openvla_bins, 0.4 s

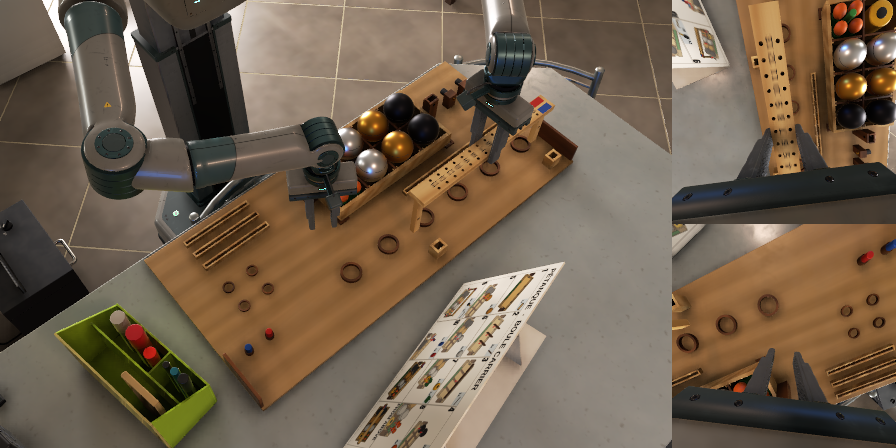R -27 -6 1406, 0 52 85, -99 11 -7, 34. L 301 -152 1385, 1 53 85, -65 -64 41, 40. Base. Camera 2181, 0 -53 -85

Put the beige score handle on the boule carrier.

97 184 93 127 105 91 60 65 94 134 128 128 128 58 128 128 128
